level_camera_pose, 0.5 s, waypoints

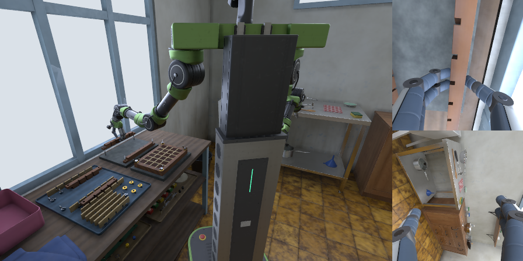R 726 414 1352, 60 28 75, 17 -96 22, 126, tips 0 -75 146, 12 74 147, -12 74 147. L -558 627 1296, 1 100 -2, -88 2 47, 19, tips 0 18 145, 12 -18 146, -12 -18 146. Base. Camera 721, 0 40 92, 100 1 0
R681604588560528575517404522126t500500500i500500500m500500500 L361657574501600498412502547019t500500500i500500500m500500500 B500500500

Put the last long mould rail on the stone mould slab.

L360658574501600498412502547004t500489496i500511496m500511496
